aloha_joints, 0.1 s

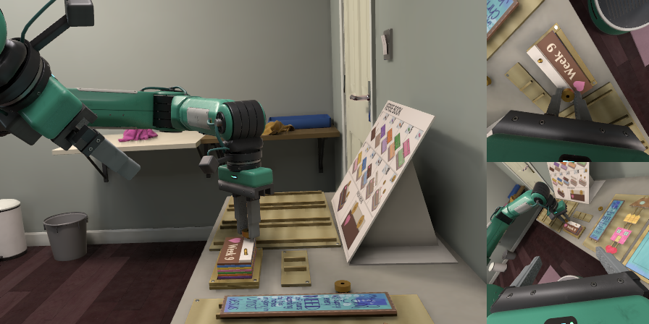R joints 56 33 -27 116 -89 87 18, 557 -89 282, 14 78 -60, 78 -47 -42, 110. L joints 81 45 -83 96 -97 90 -77, 637 252 60, 0 0 -100, -80 60 0, 25. Torso joints 545. Camera 870 -590 354, -26 95 -18, 96 26 -6
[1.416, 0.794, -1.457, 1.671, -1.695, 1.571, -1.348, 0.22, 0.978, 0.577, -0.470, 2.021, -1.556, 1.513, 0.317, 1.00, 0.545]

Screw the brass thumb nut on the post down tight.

[1.423, 0.793, -1.471, 1.668, -1.691, 1.561, -1.885, 0.17, 0.978, 0.576, -0.470, 2.020, -1.556, 1.513, 0.317, 1.00, 0.544]
